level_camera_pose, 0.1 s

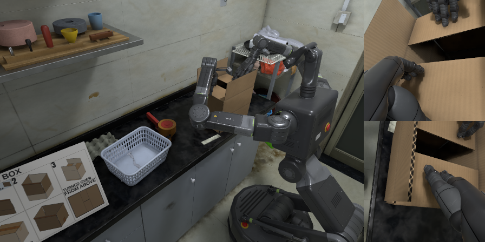R 435 675 1370, 35 93 8, -91 36 -22, 28, tips 55 104 74, 26 139 102, 8 156 99, -18 145 98, -40 123 85. L 191 690 1255, 0 100 1, -28 1 -96, 96, tips 15 13 123, 21 -105 124, 4 -107 125, -13 -107 122, -28 -105 102. Base. Camera 934, 1 60 80, 100 -2 0
R609669593535593508409536478028t500500500i500500500m500500500r500500500l500500500 L548672564500600501472501404096t500500500i500500500m500500500r500500500l500500500 B500500500

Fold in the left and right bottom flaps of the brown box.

R609669593536593509410537478027i500505494m498497503r500499500 L547670564500600500471500404096t500500501i500499500m501500500
